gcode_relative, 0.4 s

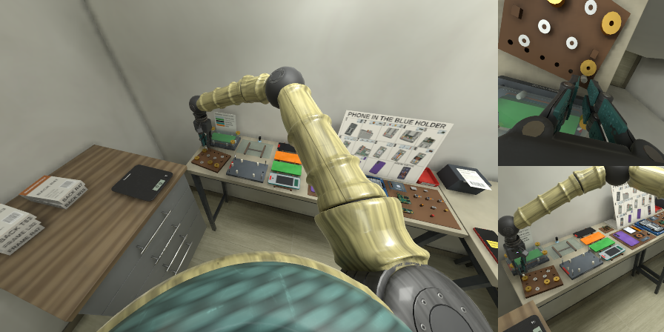R 948 -45 57, 1 0 -100, 57 82 1, 17. Base. Head -19 46. Camera 126 -27 665, 66 -23 -72, -33 -95 0

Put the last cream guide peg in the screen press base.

G91 G1 X0.6 Y0.2 Z-9.7
